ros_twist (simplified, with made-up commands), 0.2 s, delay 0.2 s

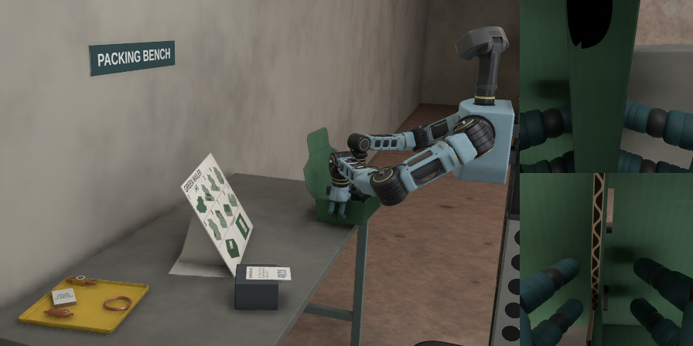R 483 -163 819, 0 0 -100, 2 100 0, 40, tips 19 -28 131, 19 29 131, -19 28 131, -19 -28 131. L 490 72 802, 0 -7 -100, 3 100 -7, 7, tips 19 11 106, 19 -13 105, -19 -14 107, -19 9 103. Base. Camera 64 2002 1493, 34 -90 -26, -93 -36 2

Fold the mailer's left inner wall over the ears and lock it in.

right_twist: {linear: {x: -0.004, y: 0.005, z: 0.003}, angular: {x: 0.00, y: 0.00, z: 0.00}}
right_gripper: {position: 0.040}
right_thumb: {thumb_x: 0.000, thumb_y: 0.000, thumb_z: 0.000}
right_index: {index_x: 0.000, index_y: 0.000, index_z: 0.000}
right_middle: {middle_x: 0.000, middle_y: 0.000, middle_z: 0.000}
right_ring: {ring_x: 0.000, ring_y: 0.000, ring_z: 0.000}
left_twist: {linear: {x: -0.010, y: 0.000, z: 0.011}, angular: {x: 0.00, y: 0.00, z: 0.00}}
left_gripper: {position: 0.000}
left_thumb: {thumb_x: 0.000, thumb_y: 0.000, thumb_z: 0.000}
left_index: {index_x: 0.000, index_y: 0.000, index_z: 0.000}
left_middle: {middle_x: 0.000, middle_y: 0.000, middle_z: 0.000}
left_ring: {ring_x: 0.000, ring_y: 0.000, ring_z: 0.000}
cmd_vel: {linear: {x: 0.000, y: 0.000}, angular: {z: 0.00}}
